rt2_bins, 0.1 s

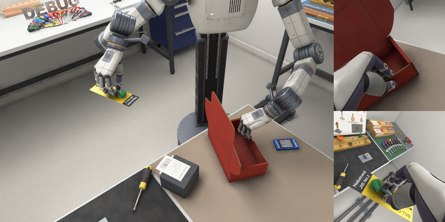R 459 -450 338, 5 -4 -100, 81 -58 7, 12, tips 15 32 125, 21 59 126, 4 59 125, -13 54 122, -27 55 109. L 457 43 61, -10 -7 -99, -5 100 -7, 0, tips 16 -39 124, 22 -52 126, 4 -51 125, -13 -49 122, -27 -49 109. Base. Camera 1159 -273 864, -74 -1 -68, 6 100 -7

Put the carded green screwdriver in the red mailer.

0 128 128 128 128 128 128 255 128 128 128 128 128 128 128 128 128 128 128 128 128 128 128 125 124 128 128 128 141 255 128 128 128 128 128 128 128 128 128 128 128 128 128 128 128 128 128 128
